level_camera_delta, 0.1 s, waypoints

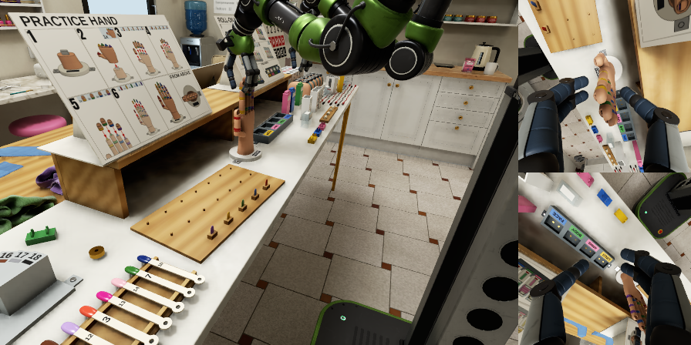R 149 162 1141, 0 100 0, 43 0 -90, 45, tips 0 -31 146, 12 31 147, -12 31 147. L -47 194 924, 2 100 -3, -70 4 72, 45, tips 0 31 145, 12 -31 146, -12 -31 146. Base. Camera 433, 2 46 89, 100 -4 0

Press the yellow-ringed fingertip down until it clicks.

R500500500500500500499t500500500i500500500m500500500 L500520490501483502499t500500500i500499500m500500500 B500500500
